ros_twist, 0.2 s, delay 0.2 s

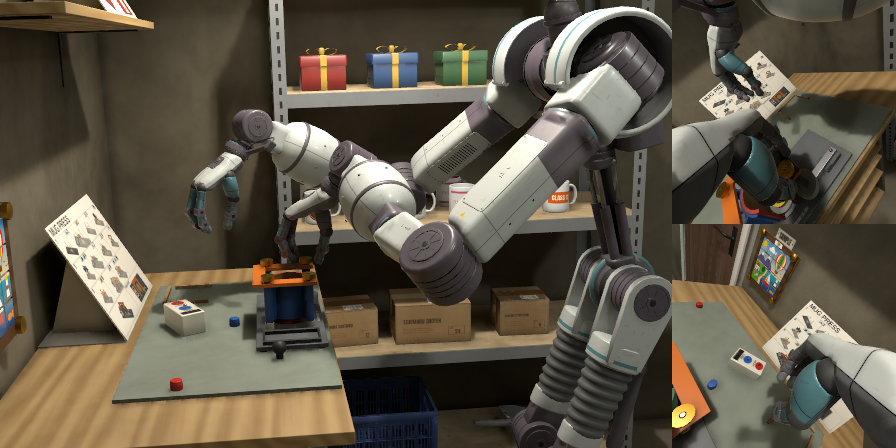R 800 -237 219, 0 0 -100, 90 43 0, 34, tips 21 31 153, 34 85 155, 9 85 155. L 591 -164 151, 4 0 -100, -93 36 -4, 38, tips 21 -29 154, 33 -88 155, 9 -88 154. Base. Camera 656 1652 623, -7 -97 -22, -100 8 -3

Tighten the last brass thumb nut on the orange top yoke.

right_twist: {linear: {x: 0.000, y: 0.000, z: 0.000}, angular: {x: 0.00, y: 0.00, z: 0.00}}
right_gripper: {position: 0.034}
right_thumb: {thumb_x: 0.000, thumb_y: 0.000, thumb_z: 0.000}
right_index: {index_x: 0.000, index_y: 0.000, index_z: 0.000}
right_middle: {middle_x: 0.000, middle_y: 0.000, middle_z: 0.000}
left_twist: {linear: {x: -0.005, y: -0.011, z: -0.005}, angular: {x: -0.05, y: 0.04, z: 0.00}}
left_gripper: {position: 0.030}
left_thumb: {thumb_x: -0.001, thumb_y: -0.034, thumb_z: 0.000}
left_index: {index_x: 0.000, index_y: 0.029, index_z: 0.000}
left_middle: {middle_x: 0.001, middle_y: 0.026, middle_z: 0.001}
cmd_vel: {linear: {x: 0.000, y: 0.000}, angular: {z: 0.00}}
